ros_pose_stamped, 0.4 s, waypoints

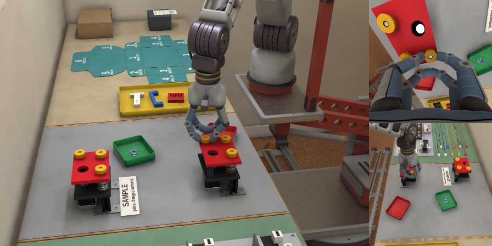R 631 439 916, 0 -1 -100, 97 -26 0, 18, tips 19 -16 145, 18 18 145, -18 4 141, -18 -5 141. Camera 839 1392 1502, -14 -86 -50, -99 16 0
pose: {position: {x: 0.6313, y: 0.4385, z: 0.9155}, orientation: {x: 0.792, y: 0.610, z: -0.006, w: 0.004}}
gripper: {position: 0.0178}
thumb: {thumb_x: 0.0186, thumb_y: -0.0162, thumb_z: 0.1448}
index: {index_x: 0.0184, index_y: 0.0176, index_z: 0.1454}
middle: {middle_x: -0.0184, middle_y: 0.0036, middle_z: 0.1405}
ring: {ring_x: -0.0184, ring_y: -0.0050, ring_z: 0.1406}

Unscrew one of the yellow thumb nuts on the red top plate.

pose: {position: {x: 0.6450, y: 0.4402, z: 0.9165}, orientation: {x: 0.505, y: 0.863, z: -0.004, w: 0.000}}
gripper: {position: 0.0030}
thumb: {thumb_x: 0.0185, thumb_y: 0.0256, thumb_z: 0.1142}
index: {index_x: 0.0184, index_y: -0.0378, index_z: 0.0969}
middle: {middle_x: -0.0184, middle_y: -0.0380, middle_z: 0.1015}
ring: {ring_x: -0.0184, ring_y: 0.0363, ring_z: 0.1015}
